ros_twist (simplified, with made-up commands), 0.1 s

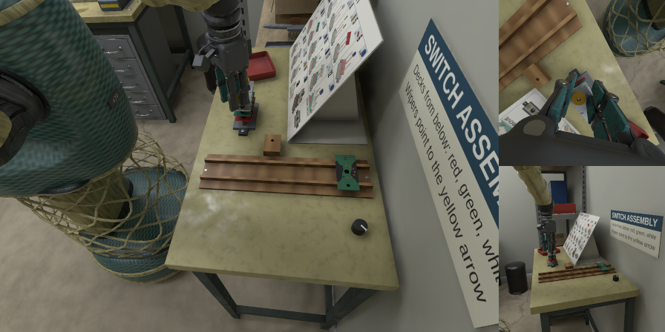R 535 -40 108, 0 -1 -100, -60 80 0, 29. Camera 642 -550 521, -11 59 -80, 99 7 -8

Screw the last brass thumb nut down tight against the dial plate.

twist: {linear: {x: 0.027, y: -0.021, z: -0.004}, angular: {x: 0.00, y: 0.04, z: 2.02}}
gripper: {position: 0.029}
